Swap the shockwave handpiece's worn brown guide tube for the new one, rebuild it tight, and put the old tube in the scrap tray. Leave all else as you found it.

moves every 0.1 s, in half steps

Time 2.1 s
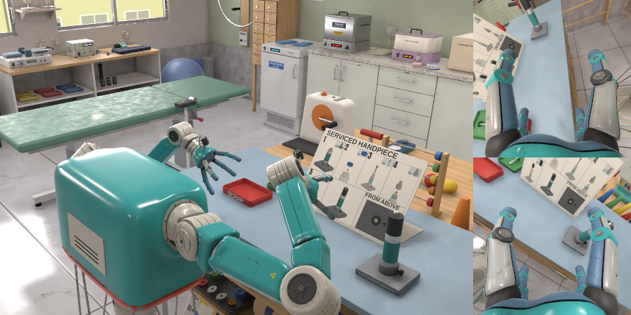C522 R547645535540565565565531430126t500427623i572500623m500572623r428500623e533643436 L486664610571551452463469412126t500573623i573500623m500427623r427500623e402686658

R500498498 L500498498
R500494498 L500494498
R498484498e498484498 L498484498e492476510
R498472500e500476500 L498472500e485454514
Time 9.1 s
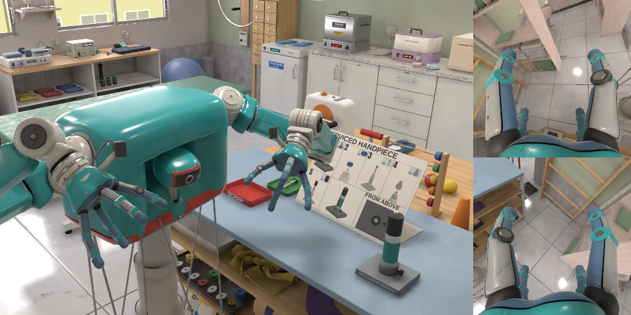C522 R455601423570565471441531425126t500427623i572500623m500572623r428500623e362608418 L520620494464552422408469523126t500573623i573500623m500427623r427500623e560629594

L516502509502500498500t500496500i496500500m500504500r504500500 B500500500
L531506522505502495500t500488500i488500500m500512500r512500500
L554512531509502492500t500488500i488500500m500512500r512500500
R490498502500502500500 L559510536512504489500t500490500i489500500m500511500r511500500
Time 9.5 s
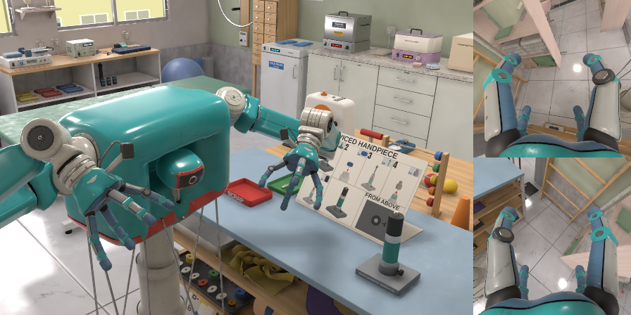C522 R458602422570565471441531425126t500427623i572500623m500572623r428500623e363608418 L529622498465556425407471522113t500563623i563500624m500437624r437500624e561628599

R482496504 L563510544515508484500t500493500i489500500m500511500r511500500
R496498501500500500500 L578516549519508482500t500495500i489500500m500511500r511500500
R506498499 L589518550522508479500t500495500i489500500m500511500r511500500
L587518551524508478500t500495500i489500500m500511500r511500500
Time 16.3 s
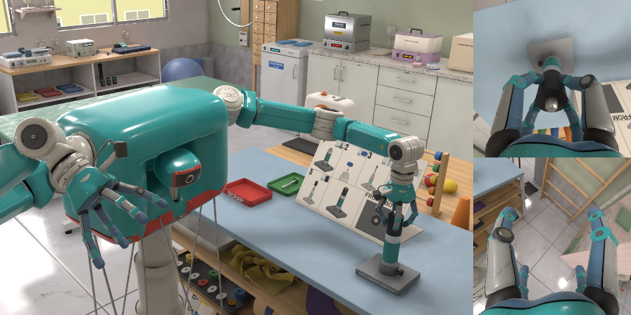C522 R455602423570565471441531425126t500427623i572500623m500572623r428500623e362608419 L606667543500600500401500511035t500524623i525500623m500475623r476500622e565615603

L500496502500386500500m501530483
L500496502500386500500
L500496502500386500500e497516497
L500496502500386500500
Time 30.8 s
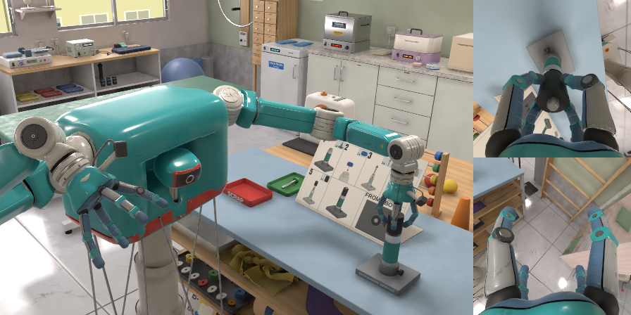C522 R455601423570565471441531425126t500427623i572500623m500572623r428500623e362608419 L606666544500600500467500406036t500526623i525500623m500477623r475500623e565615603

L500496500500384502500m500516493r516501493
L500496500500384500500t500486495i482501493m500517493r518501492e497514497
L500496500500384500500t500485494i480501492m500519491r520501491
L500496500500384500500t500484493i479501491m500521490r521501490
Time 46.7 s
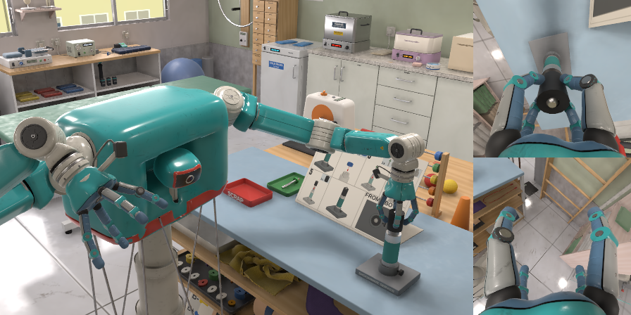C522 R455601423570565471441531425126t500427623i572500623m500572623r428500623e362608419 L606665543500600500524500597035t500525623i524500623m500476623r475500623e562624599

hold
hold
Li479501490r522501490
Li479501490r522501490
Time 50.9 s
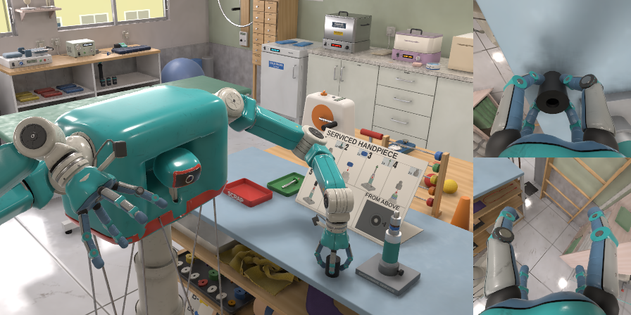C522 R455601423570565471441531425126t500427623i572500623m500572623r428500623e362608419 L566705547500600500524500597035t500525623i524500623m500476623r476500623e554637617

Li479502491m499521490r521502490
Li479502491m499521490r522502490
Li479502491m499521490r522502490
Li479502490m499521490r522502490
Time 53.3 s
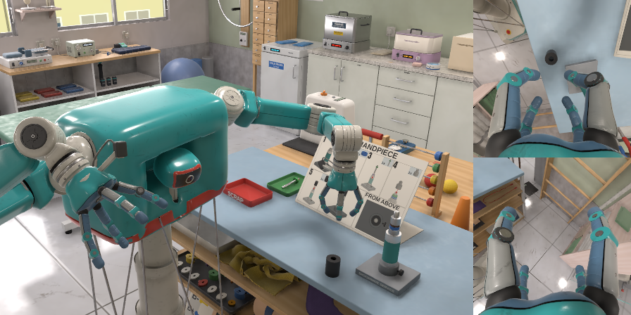C522 R455601423570565471441531425126t500427623i572500623m500572623r428500623e362608419 L569658547500600500524500597053t500533623i533500624m500467623r467500623e561617618

L560440495
L583458494
L594478492
L596492491
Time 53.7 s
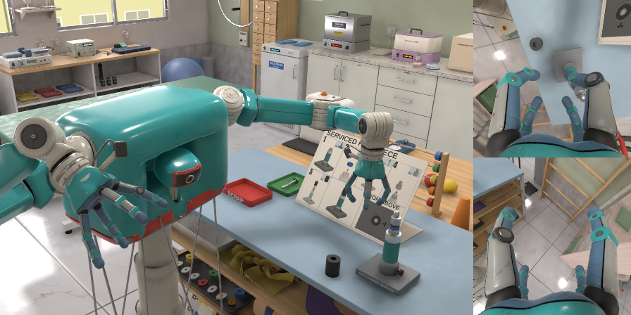C522 R455601423570565471441531425126t500427623i572500623m500572623r428500623e362608419 L587650545499600500524500597053t500533623i533500624m500467623r467500623e564611613

L591498493
L581498495
L565498496
L544498497
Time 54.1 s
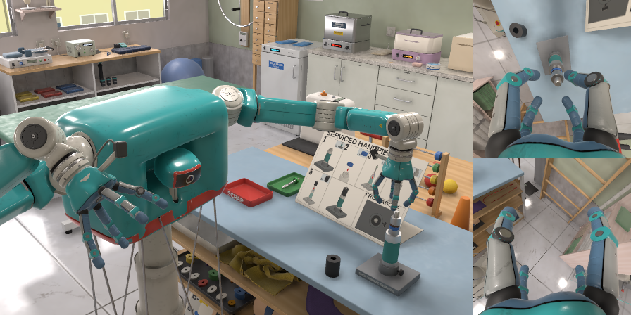C522 R455601423570565471441531425126t500427623i572500623m500572623r428500623e362608419 L604651544499600500524500597053t500533623i533500624m500467623r467500623e565609604

L522498499
hold
hold
hold
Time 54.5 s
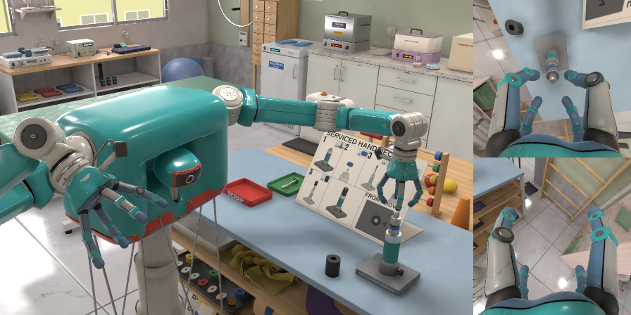C522 R455601423570565471441531425126t500427623i572500623m500572623r428500623e362608419 L606651544500600500524500597053t500533623i533500624m500467623r467500623e566609602

hold
L500514500t500494500i494500500m500505500r506500500
L502530500
L502540500t500494500i494500500m500505500
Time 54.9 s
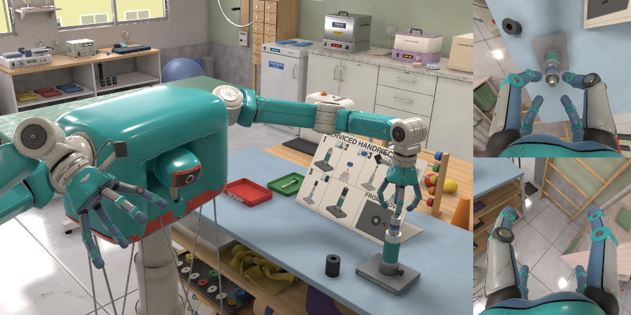C522 R455601423570565471441531425126t500427623i572500623m500572623r428500623e362608419 L606655543500600500524500597045t500528623i529500624m500471623r471500624e565610602

L500544500t500497499i496500499m500503499r504500499
L498544500t500493498i489500497m500510497r510500497
L500534500t500499500i499500500m500502500r501500500
L500518502
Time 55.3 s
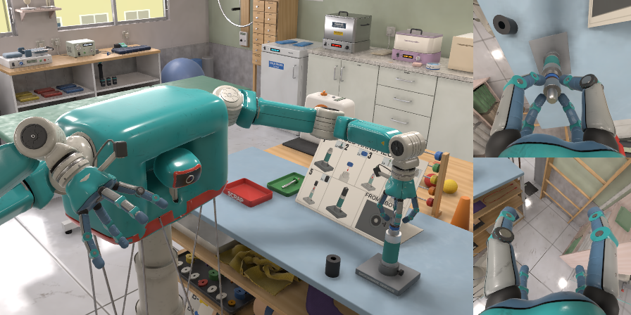C522 R455601423570565471441531425126t500427623i572500623m500572623r428500623e362608419 L606664543500600500524500597035t500524623i523500622m500476622r477500622e565614602

hold
hold
L498496500
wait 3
Lt500495500i494500500m500505500r505500500
hold
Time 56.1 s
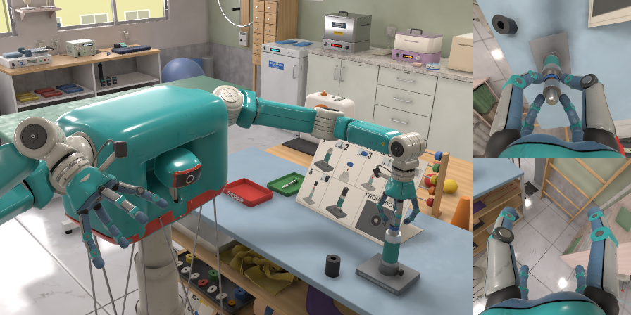C522 R455601423570565471441531425126t500427623i572500623m500572623r428500623e362608419 L606664543500600500524500597037t500525623i526500624m500475623r475500623e565615602

Lt500495500m500505500r505500500
Lt500495500i494500500m500505500r506500500
Lt500495500i494500500m500505500r505500500
Lt500495500i494500500m500505500r506500500
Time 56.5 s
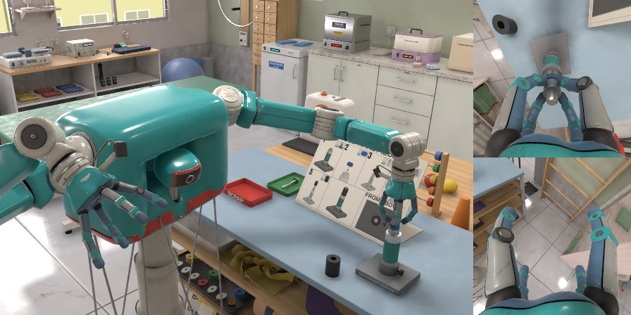C522 R455601423570565471441531425126t500427623i572500623m500572623r428500623e362608419 L606664543500600500524500597025t500519624i519500624m500480623r481500624e565615602

Lt500500499i499500500m500503500r501500500
Lt500494497i490500495m500508496r509500496
Lt500488494i482500490m500516491r517500491
Lt500484492i477500487m500521488r523500487
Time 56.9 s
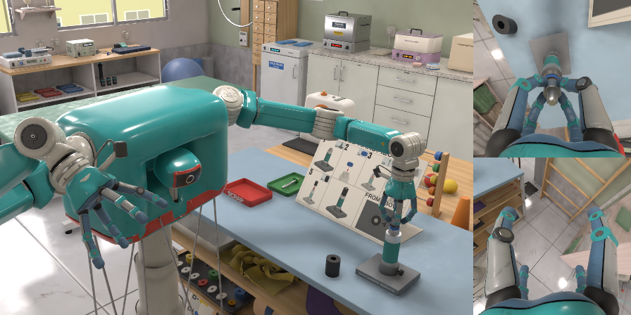C522 R455601423570565471441531425126t500427623i572500623m500572623r428500623e362608419 L606664543500600500524500597022t500518623i517500623m500482623r482500623e565615602

Lt500489495i484500492m500514493r516500492
Lt500490495
hold
hold
L498476500
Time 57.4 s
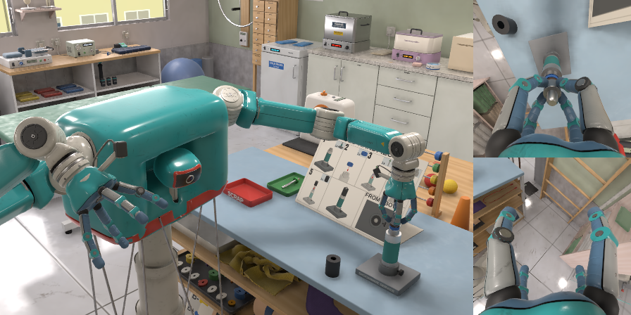C522 R455601423570565471441531425126t500427623i572500623m500572623r428500623e362608419 L606664543500600500524500597021t500517623i517500623m500483623r483500623e565615602

L495458505
L478456523
L456466544t500489495i484500492m500515493r516500492
L440480564t500488494i482500490m500517491r518500490
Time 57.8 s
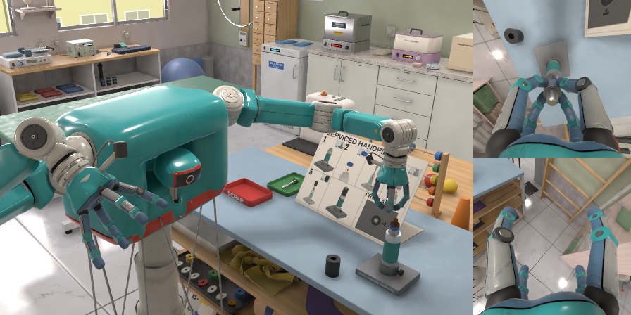C522 R455602423570565471441531425126t500427623i572500623m500572623r428500623e362608419 L600656550500600500524500597021t500517623i517500623m500483623r483500623e564612610

L430494574t500486493i480500489m500519490r520500489
L430508572500500500500i479500488m500520489r521500488
L435520567
L448538554
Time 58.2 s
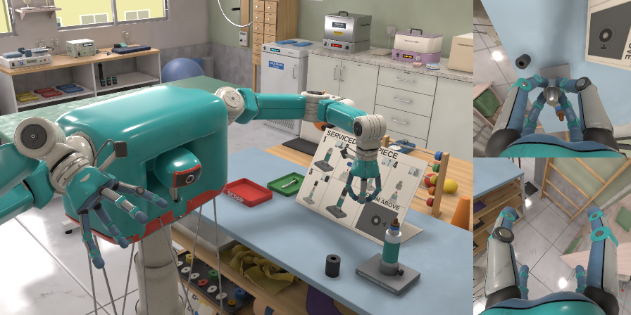C522 R455601423570565471441531425126t500427623i572500623m500572623r428500623e362608419 L585659565501600500524500597021t500517623i517500623m500483622r483500623e558610630

L462554541
L476564524
L488566513
L497566505
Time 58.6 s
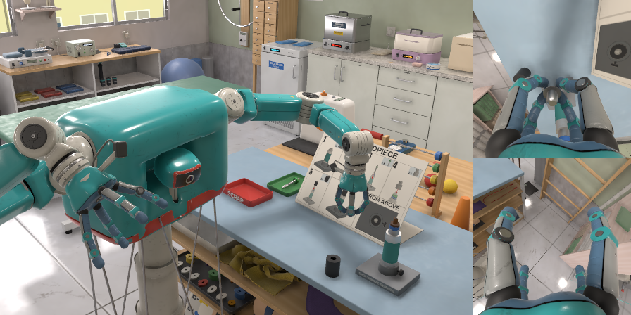C522 R455601423570565471441531425126t500427623i572500623m500572623r428500623e362608419 L581674570500600500524500597021t500517623i517500623m500483622r483500623e554613637

L500564502
L498564500
L498562500
L500562500
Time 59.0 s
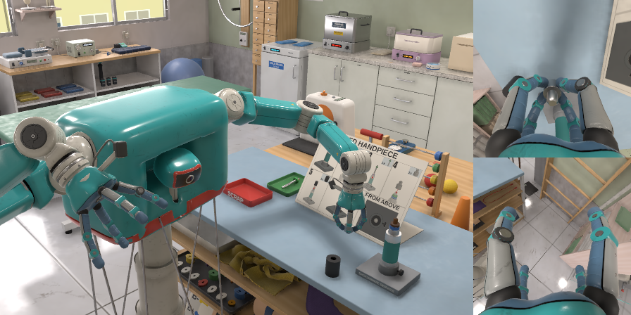C522 R455601423570565471441531425126t500427623i572500623m500572623r428500623e362608419 L581689570500600500524500597021t500517623i517500623m500483622r483500623e553620635

L500562500
L500564502
L500562502
L498554500
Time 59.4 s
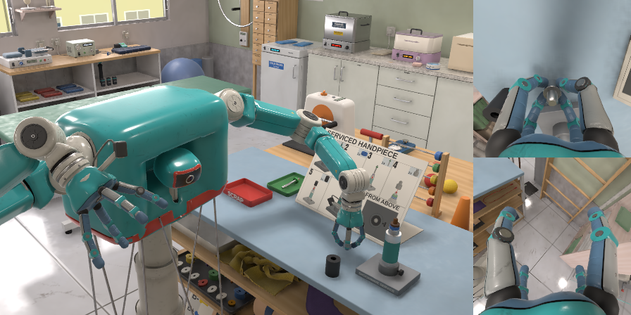C522 R455601423570565471441531425126t500427623i572500623m500572623r428500623e362608419 L581703570500600500524500597021t500517623i517500623m500483622r483500623e552628633

L498542500
L500524500
hold
hold
hold
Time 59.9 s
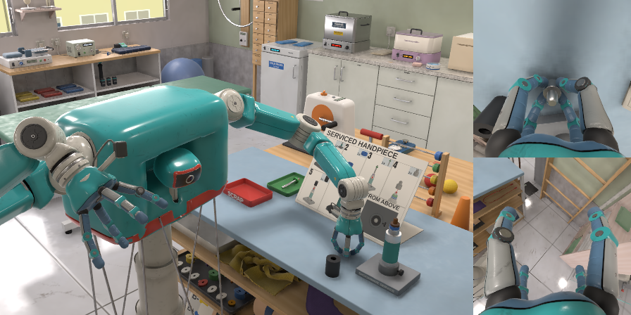C522 R455601423570565471441531425126t500427623i572500623m500572623r428500623e362608419 L581708569500600500524500597021t500517623i517500623m500483622r483500623e551632631

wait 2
L498500502
L498504502
L498508502
L498508502
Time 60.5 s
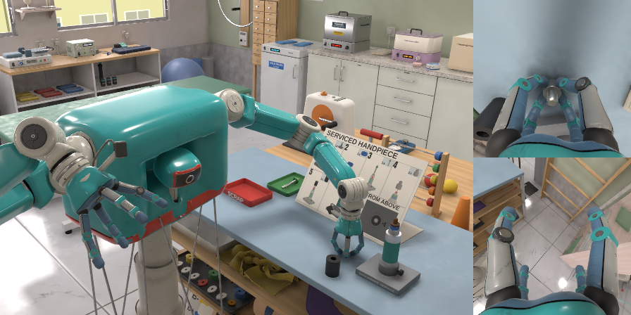C522 R455601423570565471441531425126t500427623i572500623m500572623r428500623e362608419 L581709570500600500524500597021t500517623i517500623m500483622r483500623e551632631

L498508500
L498496500
hold
L500498500
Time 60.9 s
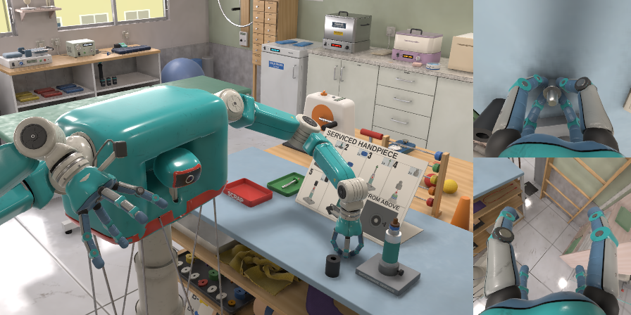C522 R455601423570565471441531425126t500427623i572500623m500572623r428500623e362608419 L581709570500600500524500597021t500517623i517500623m500483622r483500623e551632631

hold
hold
hold
L500498500500502500500t500490495i486501493m500513494r514501493
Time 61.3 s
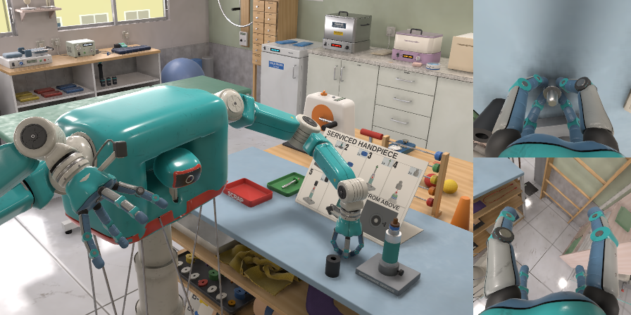C522 R455601423570565471441531425126t500427623i572500623m500572623r428500623e362608419 L581709570500600500524500597021t500517623i517500623m500483622r483500623e551632631

L500498500500504500500t500498499i496500499m500503499r504500499
Lt500501500i501500500m500499500r499500500
Lt500502500i502500500m500498500r498500500
Lt500503500i503500500m500497500r497500500
